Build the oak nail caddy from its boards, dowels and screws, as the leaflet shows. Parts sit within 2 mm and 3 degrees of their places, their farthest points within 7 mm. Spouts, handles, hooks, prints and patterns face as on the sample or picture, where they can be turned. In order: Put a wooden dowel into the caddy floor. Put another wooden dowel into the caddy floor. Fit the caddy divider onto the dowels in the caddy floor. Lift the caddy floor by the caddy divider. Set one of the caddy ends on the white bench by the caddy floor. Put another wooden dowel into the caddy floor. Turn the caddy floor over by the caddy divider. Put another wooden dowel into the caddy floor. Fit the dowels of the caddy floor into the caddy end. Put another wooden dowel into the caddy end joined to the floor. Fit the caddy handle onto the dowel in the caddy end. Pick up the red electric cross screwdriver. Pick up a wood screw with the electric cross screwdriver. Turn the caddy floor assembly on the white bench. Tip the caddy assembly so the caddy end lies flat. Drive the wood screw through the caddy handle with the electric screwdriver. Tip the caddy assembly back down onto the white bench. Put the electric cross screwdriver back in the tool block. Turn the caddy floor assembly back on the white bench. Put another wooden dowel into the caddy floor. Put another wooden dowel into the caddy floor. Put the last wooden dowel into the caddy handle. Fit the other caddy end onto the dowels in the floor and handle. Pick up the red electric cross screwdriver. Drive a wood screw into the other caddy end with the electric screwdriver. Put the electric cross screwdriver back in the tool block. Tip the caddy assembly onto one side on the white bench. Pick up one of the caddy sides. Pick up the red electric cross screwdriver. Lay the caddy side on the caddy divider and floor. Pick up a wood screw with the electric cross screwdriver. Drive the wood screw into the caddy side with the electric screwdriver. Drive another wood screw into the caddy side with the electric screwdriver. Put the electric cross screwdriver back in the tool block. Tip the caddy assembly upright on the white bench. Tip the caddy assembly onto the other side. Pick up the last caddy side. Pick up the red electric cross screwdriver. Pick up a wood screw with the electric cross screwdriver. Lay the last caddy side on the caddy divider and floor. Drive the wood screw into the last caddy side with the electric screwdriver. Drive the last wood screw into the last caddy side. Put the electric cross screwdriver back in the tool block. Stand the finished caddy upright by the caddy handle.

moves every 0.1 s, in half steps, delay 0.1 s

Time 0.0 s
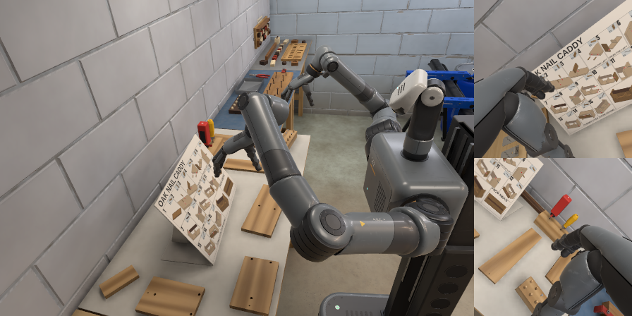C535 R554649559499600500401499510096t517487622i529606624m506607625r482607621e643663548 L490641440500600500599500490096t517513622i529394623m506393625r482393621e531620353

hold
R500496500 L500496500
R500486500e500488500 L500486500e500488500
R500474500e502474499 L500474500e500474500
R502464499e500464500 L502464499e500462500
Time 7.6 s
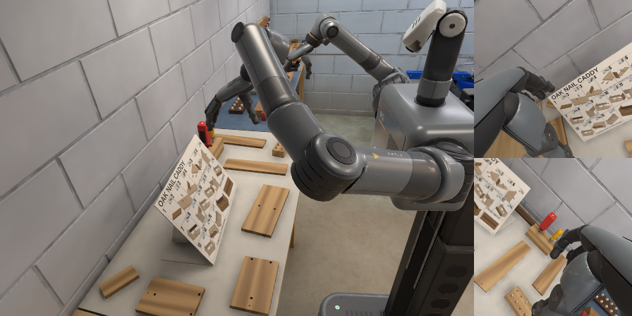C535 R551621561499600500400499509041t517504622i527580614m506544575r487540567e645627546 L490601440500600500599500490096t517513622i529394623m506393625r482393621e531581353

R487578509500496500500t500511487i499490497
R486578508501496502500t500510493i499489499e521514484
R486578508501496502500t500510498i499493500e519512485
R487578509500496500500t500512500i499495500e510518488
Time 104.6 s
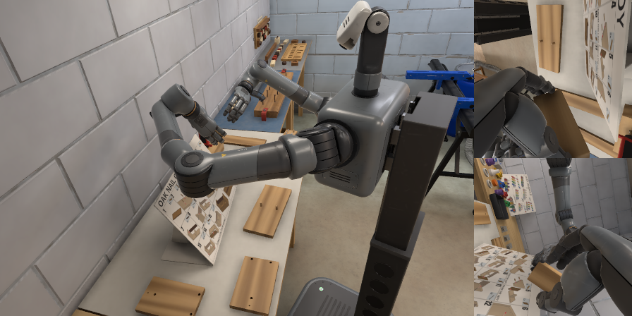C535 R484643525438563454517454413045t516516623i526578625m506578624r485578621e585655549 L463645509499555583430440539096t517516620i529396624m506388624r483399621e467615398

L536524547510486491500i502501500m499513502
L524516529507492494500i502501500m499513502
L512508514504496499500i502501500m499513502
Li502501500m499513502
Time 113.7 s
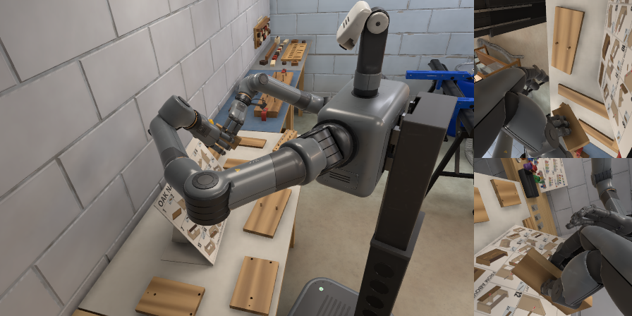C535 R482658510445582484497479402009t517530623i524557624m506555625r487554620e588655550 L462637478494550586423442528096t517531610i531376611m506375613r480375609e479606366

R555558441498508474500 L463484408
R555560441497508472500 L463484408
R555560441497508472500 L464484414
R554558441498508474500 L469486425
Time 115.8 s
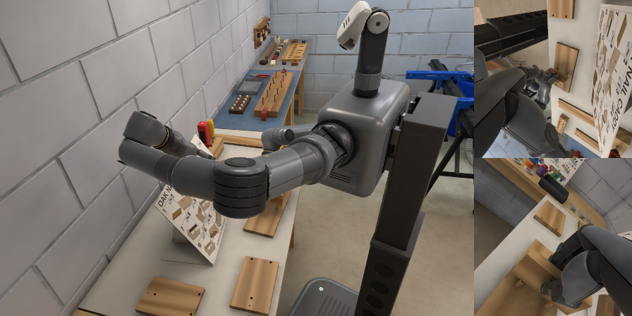C535 R515703476494599486470485406009t517530623i524557624m506555624r487554621e604668540 L450631449494550586424442528096t517531610i531376611m506375613r480375609e495589353

R500510498
R500510498
R501508498502500500500
R502508500
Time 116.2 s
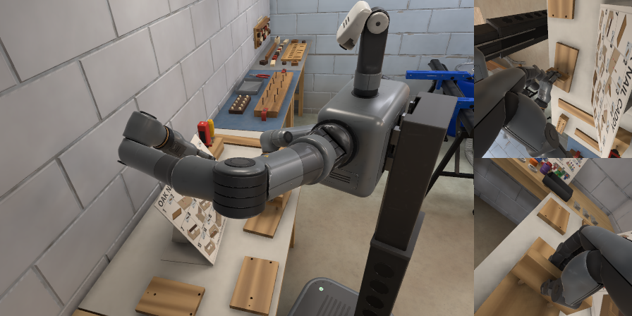C535 R515705476496599488471487405009t517530623i524557624m506555624r487554621e603668540 L450631449494550586424442528096t517531610i531376611m506375613r480375609e495589353

R500506500
R500506500
R500504500
hold
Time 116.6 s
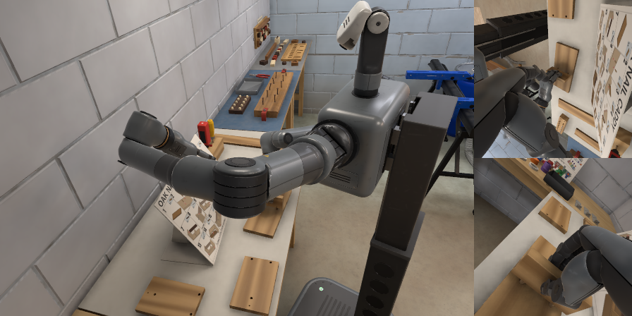C535 R515706476496599488471488405009t517530623i524556624m506555624r487554621e603669539 L450631449494550586424442528096t517531610i531376611m506375613r480375609e495589353

hold
R500506500
R500510500
R500516500
R500522500
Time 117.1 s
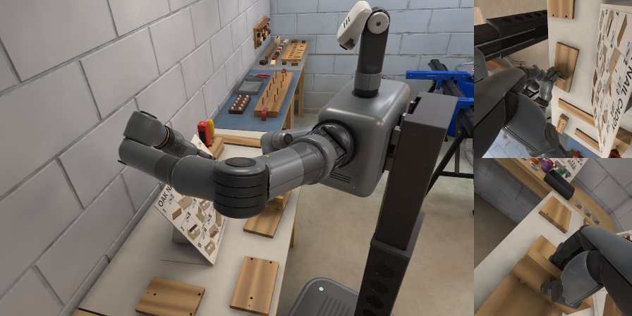C535 R515707476496599488471488405009t517530623i524556624m506555624r487554620e603669539 L450631449494550586424442528096t517531610i531376611m506375613r480375609e495589353

R500528500
R500532500
R500536500t508549471m500484492r500494497
R500538500
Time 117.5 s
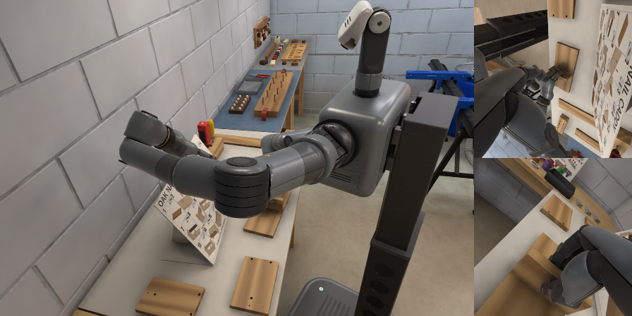C535 R515710476495599488471487405009t517530623i524556624m506555624r487554620e603669539 L451631449494550586424442528096t517531610i531376611m506375613r480375609e495589353

R500540500501500498500
R500540500
hold
hold
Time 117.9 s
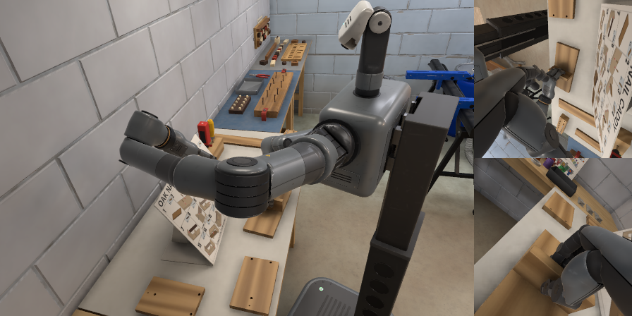C535 R515712476495599489471488405009t517530623i524556624m506555625r487554620e603669538 L451631449494550586424442528096t517531610i531376611m506375613r480375609e495589353

hold
Li500501501
Lt500497503i499505504m500502502r500501501
Lt500491508i499511509m500508507r501506505
Lt500486510i498517511m500513510r501511508
Lt500486508m500515509r502515510
hold
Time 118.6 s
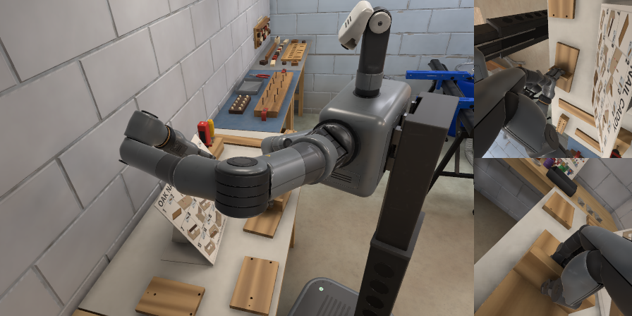C535 R515712476495599489471488405009t517530623i524556624m506555625r487554620e603670538 L451631449494550586424442528096t517520619i530388621m506384621r481383615e495589353

Lt500495502r501508505
Lm500502501
Lr500502501
Rt503528490i499485494m500491496r500497499 L495500505500498498500t500494502i499505502m500507501r501506500
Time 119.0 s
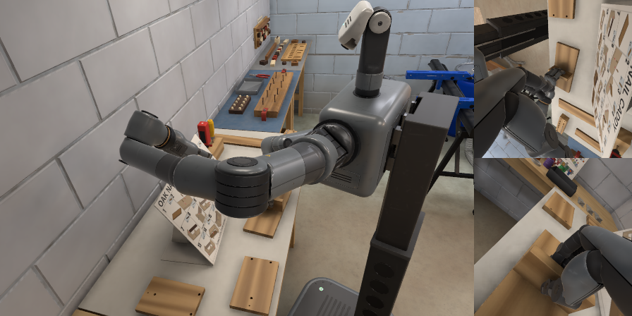C535 R515712476495599489471488405009t517530623i524556624m506555625r487554620e603670538 L451631449494550586424442528096t517513622i529394623m506392624r482392621e495589353

R500526500t501500500i500499500m500499500r500499500 L493498514497494497500t500489502i499511501m500512500r501512500
R500520500t500499500i500501500m500501500r500501500e506506490 L491496529494490493500t500489502m500512500r501511500
R500506500t500499500i500501500m500502500r500502500 L489492548493484487500t500488501i499511500m500511500r501511500
R500492502500500502500t500500499i500502499r500503500 L491486566492478483500t500490500i499511500m500512500r501511500
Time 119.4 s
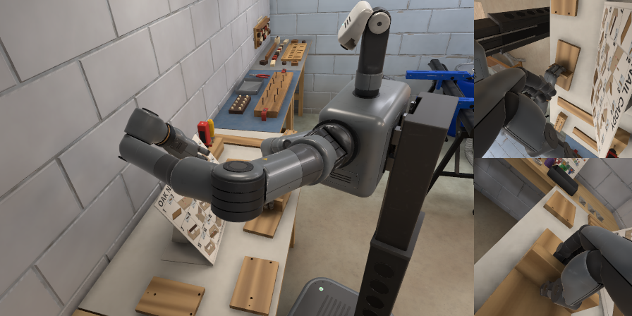C535 R515714476496599489471489405013t517527623i524558625m506556625r487555620e603670537 L450630453491553584420446525081t517502624i528405625m506404625r483404621e489596356

R500488502t500499500i500503500m500503500r500503500 L496482577489474482500t500491499i499512500m500512500r501511500
R502490501t500495500i501509500m500510500r499510500 L507482579487472482500t500491499i499511500m500512500r501511500e453526553
Rt500490500i501514500m500515499r499515501 L522484571487470482500t500490500i499510500m500510500r501511500
R500498500t500490500i501514500m500516500r499512501 L541488556487470482500t500491500i500505500m500505500r500505500
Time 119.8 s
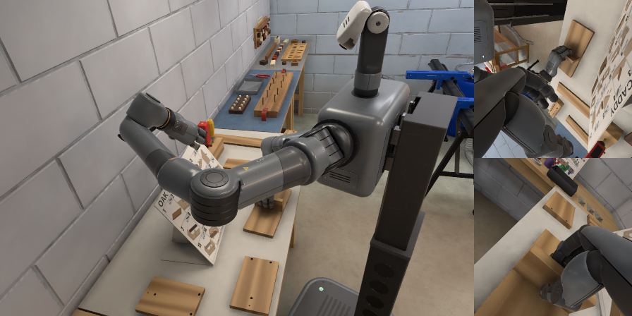C535 R515712476495599490471489405022t517524623i525564624m506563625r486562620e604670538 L449627469483561577410459512055t517491623i527419625m506419625r484418621e479602367

R500498500t500494500r499511500 L560494543489472480500t500497500i500504500m500504500r500504500
R502492500t500498500 L575498535489472480500t500497500
R502484501 L580502532489472480500t499500500i500502500
R503472505t500501500r500502500 L577510526489472480500t500494499i500504499m500502499
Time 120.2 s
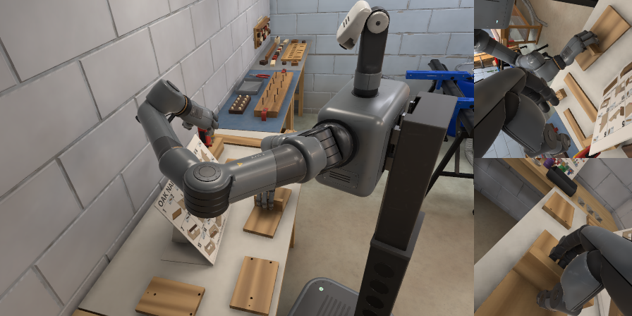C535 R515710476495599490471489405042t517517623i526575624m506576625r485575621e604669538 L463626479476571566404473495044t517485624i526424625m506424625r485423621e477602369

R505458513500502500500 L569522520489472480500t500499500i500501500m500500499
R507452527500504500500 L560538510487472481500t500499500i500499500m500499500
R513452546500508498500 L551556500487472481500
R518456564501512498500 L546566495489472480500
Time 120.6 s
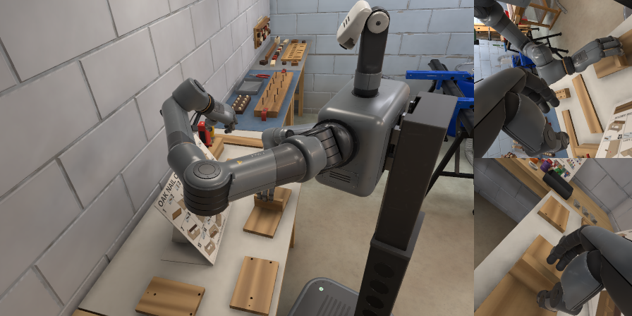C535 R516701481495599490469489406042t517518623i526576624m506576625r485576621e607666542 L477633482474580553404485475041t517483623i526425625m506424624r485423621e478602369

R522462581501516498500 L546570493489472480500
R526466590501518498500 L544572493489472480500
R527470594503518497500e557470521 L544572493489472480500
R525470593503518497500 L544572493487472481500
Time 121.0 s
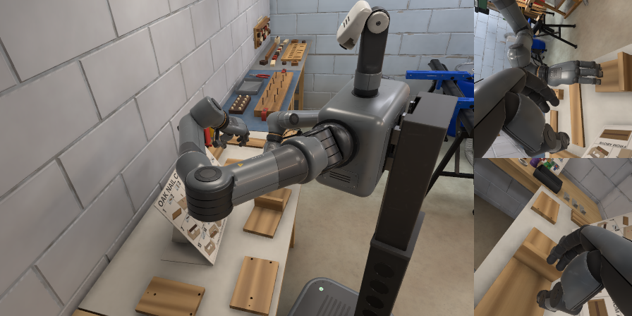C535 R522693499495600492457490410042t517518623i526576624m506576625r485576621e618659548 L487649480476588541410496456042t517483624i526424625m506424625r485423621e479604366

R525468593501518498500 L544572493487472481500
R525468593501518498500 L542570494489472480500
R525468593503518497500 L542572494489472480500
R525468593503518497500 L544572493487472481500
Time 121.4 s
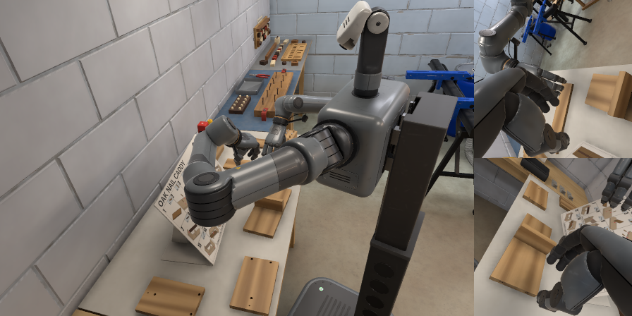C535 R527685519495600494445492417042t517518623i526576624m506576625r485576621e629651551 L496665478483595528422504437042t517483624i526424625m506424625r485423621e479608367

R525470593503518497500 L544572493487472481500
R525470593503518497500 L541572492489472480500
R525468595503518497500 L541572492489472480500
R525468593501518496500 L540570494487472482500
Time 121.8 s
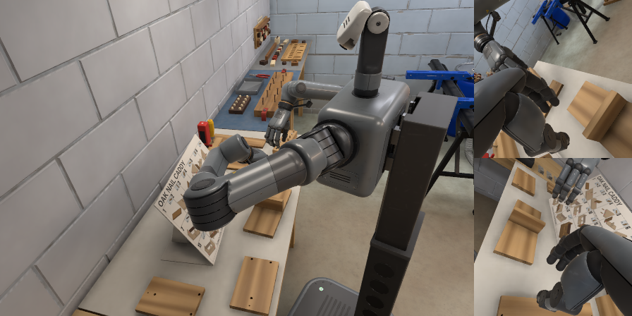C535 R532679537496600496435494424042t517518623i526576624m506576625r485576621e635646552 L505680477491598517436508423042t517483624i526424625m506424625r485423621e478612369

R525468593501518496500 L538572495488474484500e491530521
R525470595503518497500 L530568497491480488500e493530520
R525470593503518497500 L520560499496486491500e498532515
R523470587503516497500e503488505 L512548499497492495500e500528510
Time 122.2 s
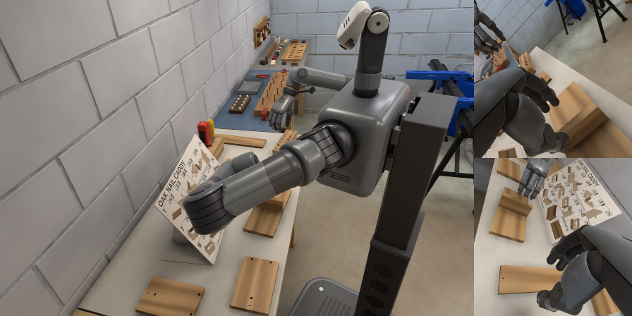C535 R538672558497600498425497434042t517518623i526576624m506576625r485576621e639640553 L513695475500600508453507412042t517483624i526424625m506424625r485423621e476619373

R521472577503514497500 L504532499e500520508
R517478560501512498500 L500516500e499508504
R512486540502508500500
R507492521502504500500 L500500500
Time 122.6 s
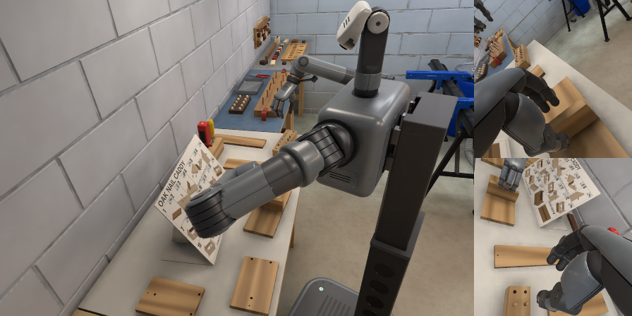C535 R543666576499600499418499443042t517518623i526576624m506576625r485576621e639637554 L515703475503600507456507410042t517483624i526424625m506424625r485423621e476624375

hold
hold
hold
hold
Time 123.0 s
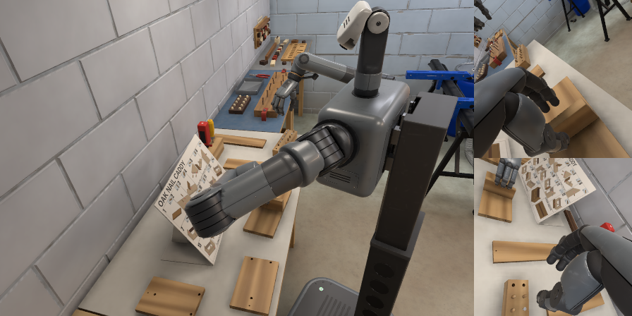C535 R543665577499600500417499444042t517518623i526576624m506576625r485576621e639636555 L515703475502600507456507410042t517483624i526424625m506424625r485423621e476624375

L500504502
L500508502
L500514502502500500500
R500500500 L500522502
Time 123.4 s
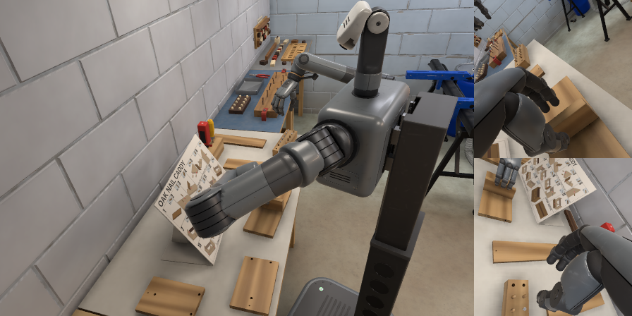C535 R543665577499600500417499444042t517518623i526576624m506576625r485576621e639636555 L515704475502600507456507410042t517483624i526424625m506424625r485423621e476624375

L501524504
L501524504
L500520502
L500514502
